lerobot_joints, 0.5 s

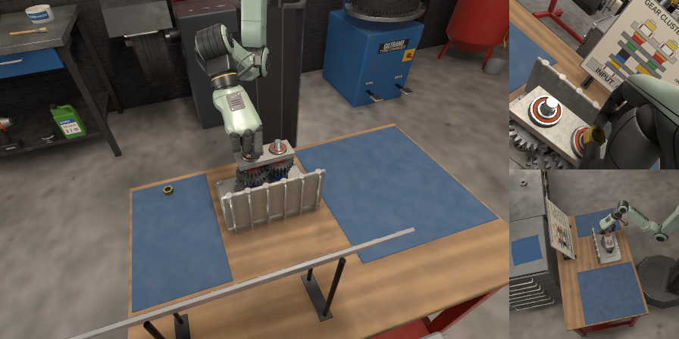R joints 2 8 119 21 -96 -29, 555 74 184, -1 -1 -100, 82 58 -1, 11, tips 23 35 128, 23 76 130, 8 54 76, -13 51 67. Torso joints 707. Base. Camera 1082 241 666, -68 -20 -70, -23 97 -6
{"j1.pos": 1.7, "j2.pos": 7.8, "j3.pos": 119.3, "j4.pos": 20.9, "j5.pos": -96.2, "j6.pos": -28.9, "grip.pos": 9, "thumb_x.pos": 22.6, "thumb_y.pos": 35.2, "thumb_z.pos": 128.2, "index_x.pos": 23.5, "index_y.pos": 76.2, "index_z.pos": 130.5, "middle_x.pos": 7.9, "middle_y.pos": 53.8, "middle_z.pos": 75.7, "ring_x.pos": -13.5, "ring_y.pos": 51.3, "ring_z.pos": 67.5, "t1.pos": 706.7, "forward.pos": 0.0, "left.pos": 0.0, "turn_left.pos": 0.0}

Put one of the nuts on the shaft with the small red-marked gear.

{"j1.pos": 0.6, "j2.pos": 6.3, "j3.pos": 120.0, "j4.pos": 17.6, "j5.pos": -93.6, "j6.pos": -24.4, "grip.pos": 0, "thumb_x.pos": 22.7, "thumb_y.pos": 40.7, "thumb_z.pos": 125.7, "index_x.pos": 24.6, "index_y.pos": 68.2, "index_z.pos": 127.1, "middle_x.pos": 7.9, "middle_y.pos": 53.0, "middle_z.pos": 76.3, "ring_x.pos": -13.4, "ring_y.pos": 50.5, "ring_z.pos": 68.0, "t1.pos": 706.6, "forward.pos": 0.0, "left.pos": 0.0, "turn_left.pos": 0.0}
